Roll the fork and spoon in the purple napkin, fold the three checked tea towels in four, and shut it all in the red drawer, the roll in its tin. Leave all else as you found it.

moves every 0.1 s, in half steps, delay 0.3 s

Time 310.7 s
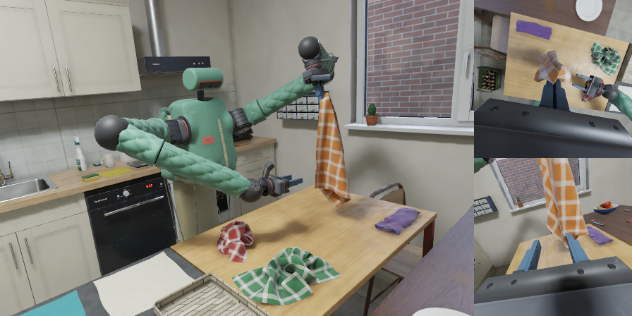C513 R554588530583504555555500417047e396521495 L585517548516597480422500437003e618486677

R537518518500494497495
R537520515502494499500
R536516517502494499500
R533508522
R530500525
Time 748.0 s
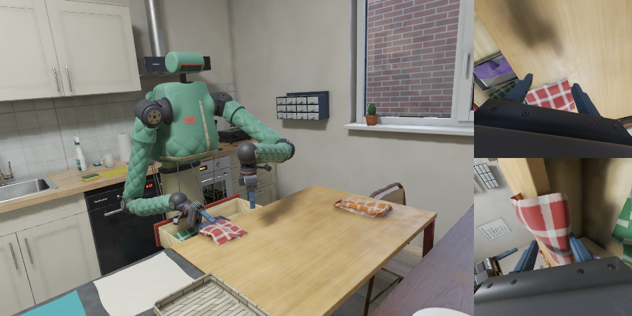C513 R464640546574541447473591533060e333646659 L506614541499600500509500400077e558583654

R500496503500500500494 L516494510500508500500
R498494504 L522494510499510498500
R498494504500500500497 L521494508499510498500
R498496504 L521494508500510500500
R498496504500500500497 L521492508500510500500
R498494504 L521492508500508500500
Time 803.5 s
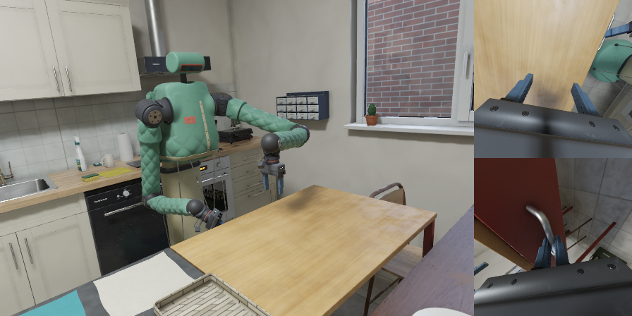C513 R483661573580552470463582544010e355650683 L532610562500600500437500578076e584567677

R502502490499502498500
R502502490
R502502490
R502502490
R501502492
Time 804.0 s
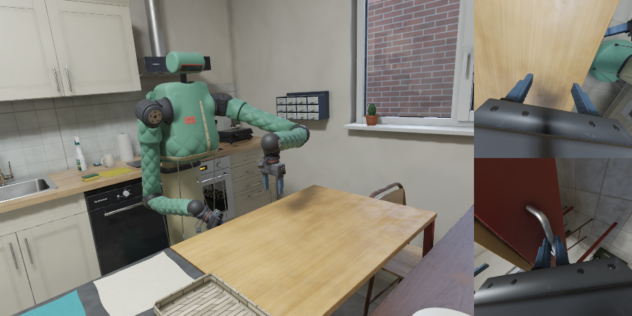C513 R484661571580552470463582543010e356651682 L532610562500600500437500578076e584567677

R501502492
R502502490
R502502490
R502502490
R501502492
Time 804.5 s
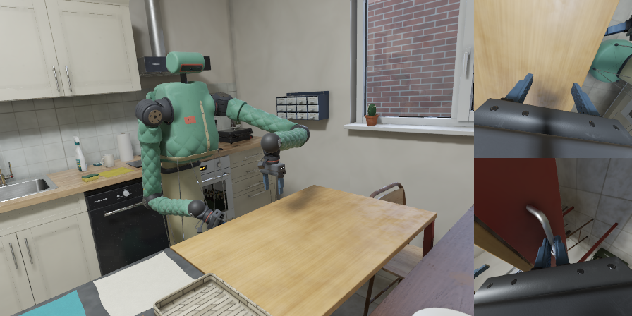C513 R485661570580552470463582543010e357651680 L532610562500600500437500578076e584567677

R504502489500504500500
R505502488
R505502485
R499500498499502498500
hold
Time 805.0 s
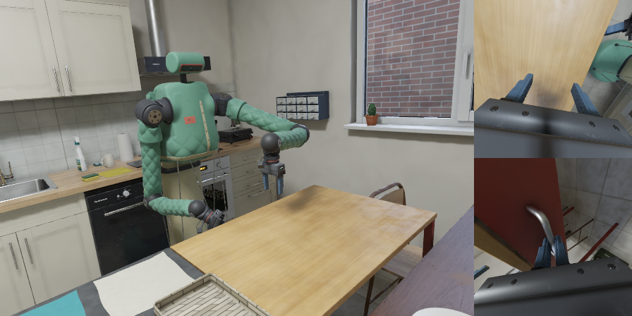C513 R485661570580552470463582543010e359651680 L532610563500600500437500578076e584567677

hold
hold
R499500498
hold
R498496501500500500500
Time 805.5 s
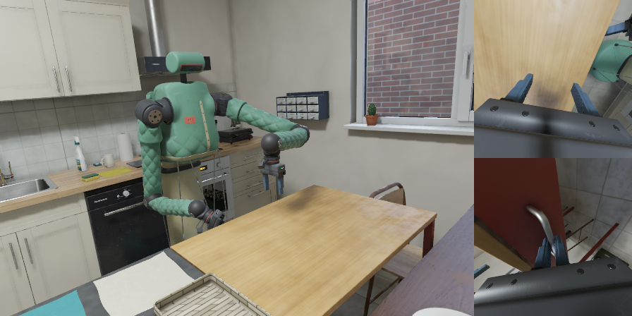C513 R485661570580552469463582543010e359651680 L532610562500600500437499578076e584567676

hold
hold
hold
hold
hold
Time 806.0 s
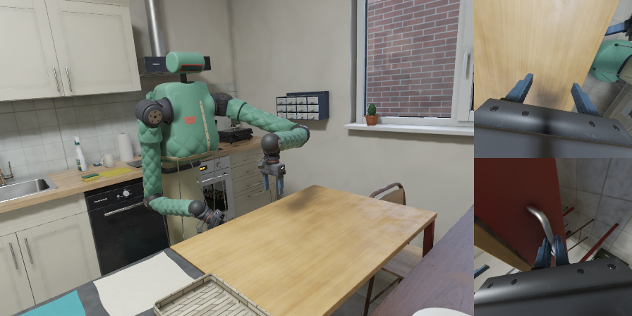C513 R485661570580552469463582543010e359651680 L532610562500600500437499578076e584567677

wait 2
R497500500500502500505
R496502498502504499510
R496502498502504499503
R498500501502502499506
hold
R496498501500502500514
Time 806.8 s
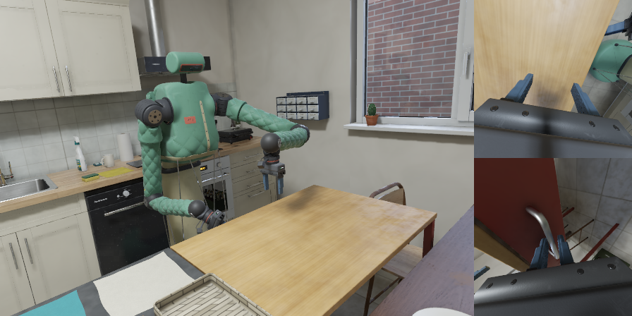C513 R485662569580552469464582544020e359651681 L532610562500600500437500578076e584567677

R484490506
R472480511
R467476513
R464474513502500499515
R456470517
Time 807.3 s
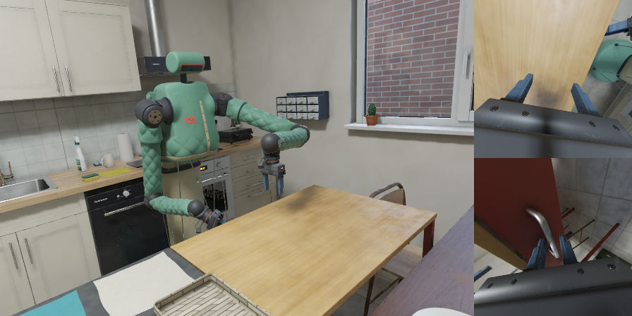C513 R483661570579552468465582545027e359651683 L532610562500600500437499578076e584567677

R448464522500500500514
R442460525e451488511
R442460522500500500509e450486507
R448466519e458488507
R459472517500498500505e473490508
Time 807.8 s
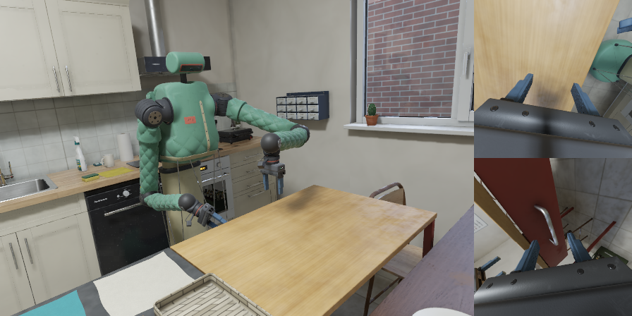C513 R472653575579552468465582545056e350648688 L532610562500600500437500578076e584567677

R469478514e480492504
R477484510e486494502
Re495500497
R497496503
hold
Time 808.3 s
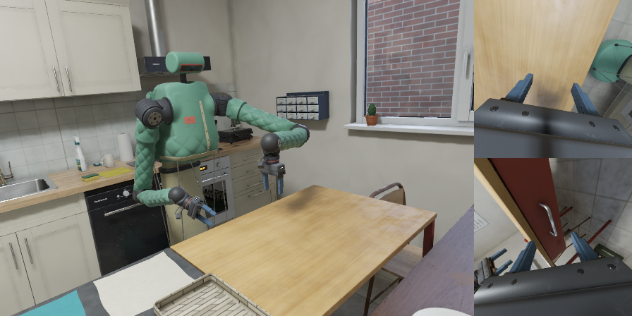C513 R461646579579552469464582545070e339644692 L532610562500600500437500578076e584567677

hold
hold
hold
hold
hold
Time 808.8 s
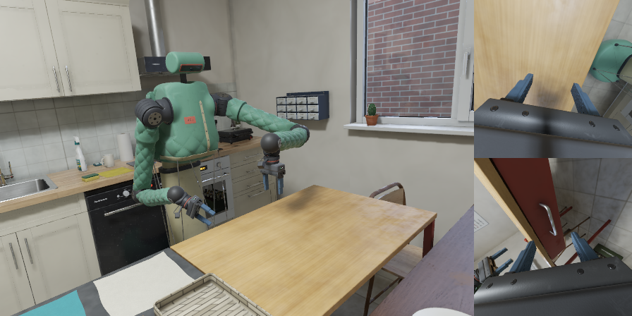C513 R459645579579552469464582545070e337644692 L532610562500600500437500578076e584567677

hold
hold
hold
